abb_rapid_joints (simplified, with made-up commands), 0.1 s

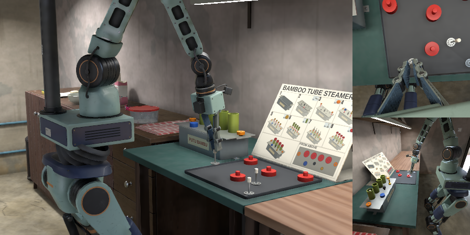R joints 58 22 26 136 -3 14 -40, 361 -180 894, 22 3 -97, 15 -99 0, 10. Torso joints 374. Base. Camera -650 -1540 1283, 53 83 -17, 84 -54 -1
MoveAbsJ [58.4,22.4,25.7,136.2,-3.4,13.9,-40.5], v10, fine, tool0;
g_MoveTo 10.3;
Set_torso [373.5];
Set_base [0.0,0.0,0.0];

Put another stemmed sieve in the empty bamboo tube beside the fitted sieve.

MoveAbsJ [55.0,16.2,28.5,134.8,-0.4,20.4,-36.2], v300, fine, tool0;
g_MoveTo 7.9;
Set_base [-0.1,0.1,0.0];
